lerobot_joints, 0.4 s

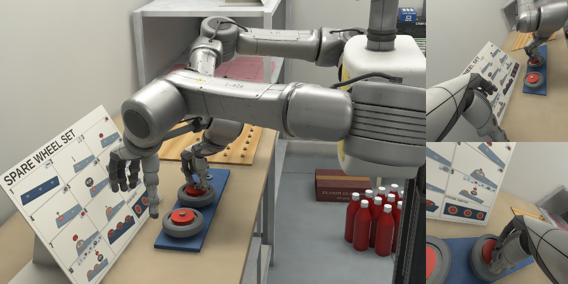R joints 100 13 -90 94 -106 99 -40, 489 94 62, -1 1 -100, 78 -63 -1, 1, tips 18 38 122, 19 62 123, 7 49 68, -11 47 60. L joints 57 111 -51 120 124 -51 -22, 501 443 231, 0 0 -100, -71 70 0, 104, tips 9 10 133, 25 -112 135, 6 -113 135, -11 -113 131. Torso joints 652. Base. Camera 186 1227 708, 20 -89 -41, -98 -20 -4
{"right_j1.pos": 100.5, "right_j2.pos": 12.8, "right_j3.pos": -89.6, "right_j4.pos": 93.7, "right_j5.pos": -106.4, "right_j6.pos": 99.4, "right_j7.pos": -40.5, "right_grip.pos": 1, "right_thumb_x.pos": 17.7, "right_thumb_y.pos": 38.1, "right_thumb_z.pos": 121.7, "right_index_x.pos": 19.0, "right_index_y.pos": 62.2, "right_index_z.pos": 123.3, "right_middle_x.pos": 6.9, "right_middle_y.pos": 49.0, "right_middle_z.pos": 67.6, "right_ring_x.pos": -10.8, "right_ring_y.pos": 46.6, "right_ring_z.pos": 60.0, "left_j1.pos": 57.1, "left_j2.pos": 111.5, "left_j3.pos": -50.7, "left_j4.pos": 120.5, "left_j5.pos": 123.8, "left_j6.pos": -51.2, "left_j7.pos": -22.4, "left_grip.pos": 100, "left_thumb_x.pos": 8.8, "left_thumb_y.pos": 10.0, "left_thumb_z.pos": 133.1, "left_index_x.pos": 24.9, "left_index_y.pos": -112.5, "left_index_z.pos": 134.8, "left_middle_x.pos": 6.5, "left_middle_y.pos": -112.6, "left_middle_z.pos": 135.3, "left_ring_x.pos": -11.3, "left_ring_y.pos": -113.2, "left_ring_z.pos": 131.3, "t1.pos": 651.9, "forward.pos": 0.0, "left.pos": 0.0, "turn_left.pos": 0.0}

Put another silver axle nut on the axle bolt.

{"right_j1.pos": 104.1, "right_j2.pos": 5.8, "right_j3.pos": -99.3, "right_j4.pos": 70.8, "right_j5.pos": -75.4, "right_j6.pos": 102.8, "right_j7.pos": -8.6, "right_grip.pos": 0, "right_thumb_x.pos": 19.8, "right_thumb_y.pos": 45.4, "right_thumb_z.pos": 119.2, "right_index_x.pos": 20.2, "right_index_y.pos": 55.3, "right_index_z.pos": 120.5, "right_middle_x.pos": 6.9, "right_middle_y.pos": 49.1, "right_middle_z.pos": 67.6, "right_ring_x.pos": -10.8, "right_ring_y.pos": 46.7, "right_ring_z.pos": 60.0, "left_j1.pos": 57.1, "left_j2.pos": 111.4, "left_j3.pos": -50.7, "left_j4.pos": 120.5, "left_j5.pos": 123.7, "left_j6.pos": -51.2, "left_j7.pos": -22.3, "left_grip.pos": 100, "left_thumb_x.pos": 8.8, "left_thumb_y.pos": 10.0, "left_thumb_z.pos": 133.1, "left_index_x.pos": 24.9, "left_index_y.pos": -112.5, "left_index_z.pos": 134.8, "left_middle_x.pos": 6.5, "left_middle_y.pos": -112.6, "left_middle_z.pos": 135.3, "left_ring_x.pos": -11.3, "left_ring_y.pos": -113.2, "left_ring_z.pos": 131.3, "t1.pos": 652.2, "forward.pos": 0.0, "left.pos": -0.2, "turn_left.pos": 0.0}
